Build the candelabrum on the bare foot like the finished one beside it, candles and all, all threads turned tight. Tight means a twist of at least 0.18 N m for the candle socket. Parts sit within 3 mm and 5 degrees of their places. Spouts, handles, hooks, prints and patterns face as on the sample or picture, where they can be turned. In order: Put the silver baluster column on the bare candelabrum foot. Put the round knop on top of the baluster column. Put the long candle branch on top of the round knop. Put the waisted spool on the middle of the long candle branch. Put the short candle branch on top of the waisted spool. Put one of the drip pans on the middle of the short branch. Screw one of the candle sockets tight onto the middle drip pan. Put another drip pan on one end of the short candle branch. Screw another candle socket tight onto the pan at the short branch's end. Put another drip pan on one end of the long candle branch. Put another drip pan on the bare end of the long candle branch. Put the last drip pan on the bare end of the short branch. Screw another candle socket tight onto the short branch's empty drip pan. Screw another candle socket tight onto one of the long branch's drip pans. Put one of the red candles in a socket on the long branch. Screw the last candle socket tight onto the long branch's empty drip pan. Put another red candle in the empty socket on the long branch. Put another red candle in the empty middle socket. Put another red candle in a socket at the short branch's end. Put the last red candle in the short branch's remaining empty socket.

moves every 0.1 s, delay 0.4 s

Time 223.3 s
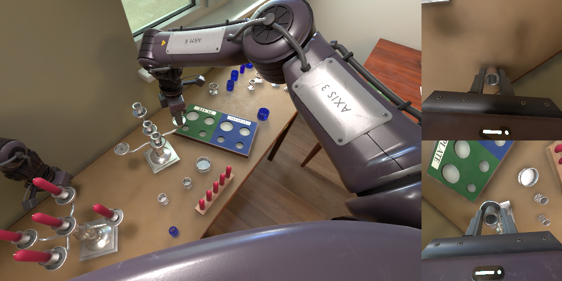C556 R469637366500600500551500414034e524540320 L369676313500600500400500492026e373558255

R502500499500445500500e496502499
R502500499500446500500e496503499
R502499498500446500500e496505499
R502499499500446500500
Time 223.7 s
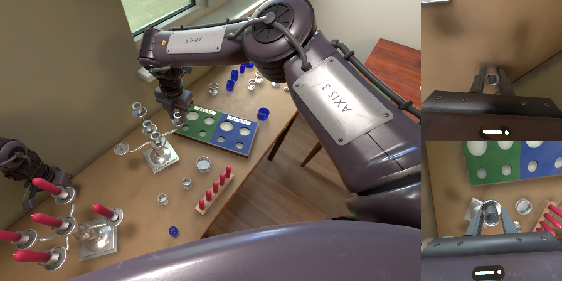C556 R469636366500600500598500480034e523540320 L369676313500600500400500492026e373558255

R502499498500446501500e497502499
R501499498500445501500e498505500
R502500499500446500500e496503499
R502499499500450500500e494503498
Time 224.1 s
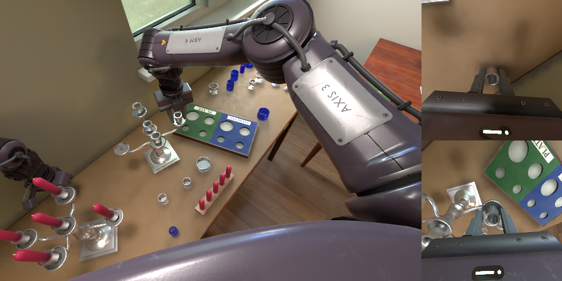C556 R469636366500600500581500558034e523539319 L369676313500600500400500492026e373558255

R502498499500469500500
R502499499500489500500
hold
R502499498500500500466
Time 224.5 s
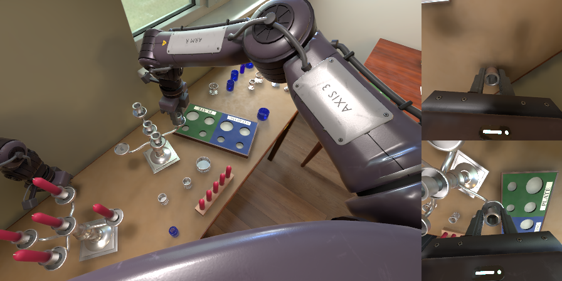C556 R469637366500600500513500599034e523539320 L369676313500600500400500492026e373558255

hold
hold
hold
hold
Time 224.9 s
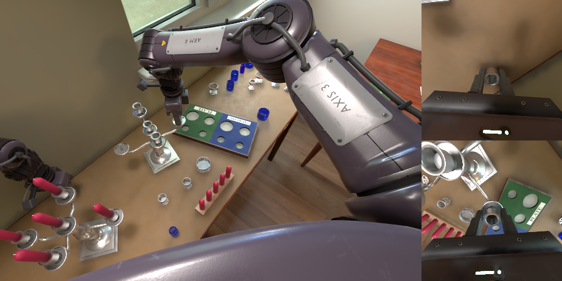C556 R469637366500600500494500600034e523539320 L369676313500600500400500492026e373558255

hold
R502499498500504500500
R502499498500521500500
R502499498500540500500
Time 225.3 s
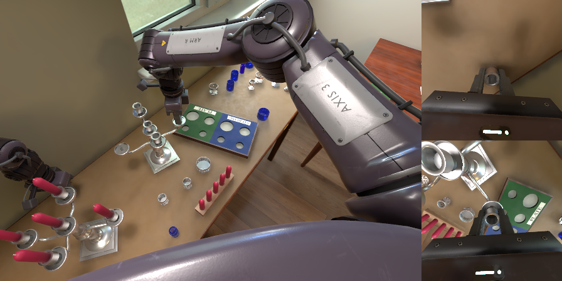C556 R469637366500600500494500600026e523539319 L369676313500600500400500492026e373558255

R502499498500549500500
R502499498500551500500
R502499498500551500500
R502499498500550500500
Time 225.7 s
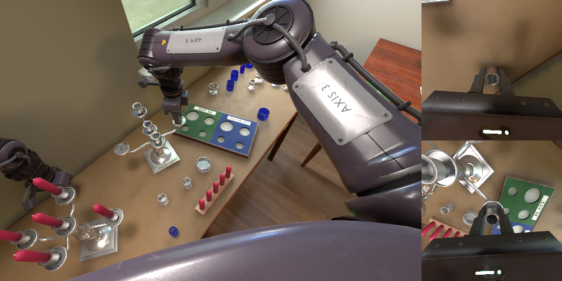C556 R469637366500600500525500597026e524541320 L369676313500600500400500492026e373558255

R502500498500550500500e495507498
R502500498500550500500
R501500498500550500500e493502498
R501500498500550500500
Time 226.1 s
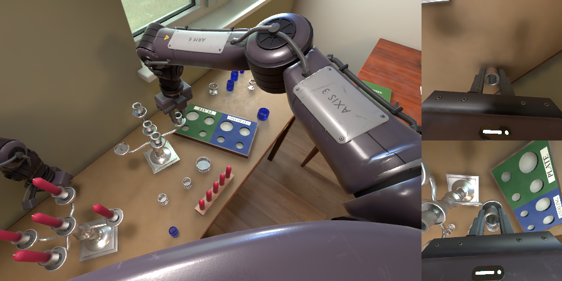C556 R469637366500600500586500552026e525546321 L369676313500600500400500492026e373558255

R501500498500550500500e494502498
R501500498500551500500e494499497
R501500498500550500500
R501500498500550500500e495504499
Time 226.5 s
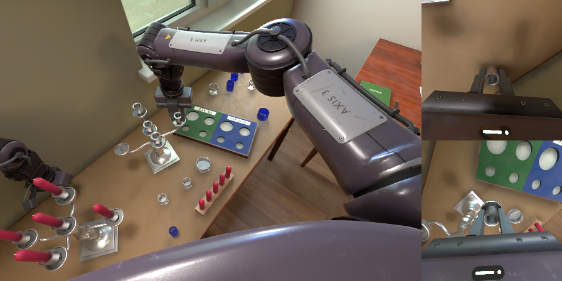C556 R469637366500600500598500478026e525547321 L369676313500600500400500492026e373559255

R501500498500551500500e494501498
R501500498500550500500e494502497
R501500498500550500500e494503499
R501500498500550500500e494504497
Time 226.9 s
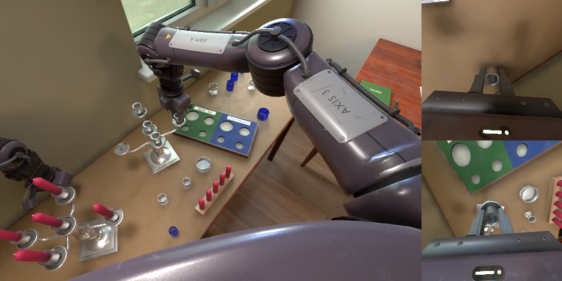C556 R469636366500600500555500416026e525546321 L369675313500600500400500492026e373558255

R501500498500550500500e494504497
R501500498500551500500e494503498
R501500498500551500500e493501498
R501500498500550500500e493501497
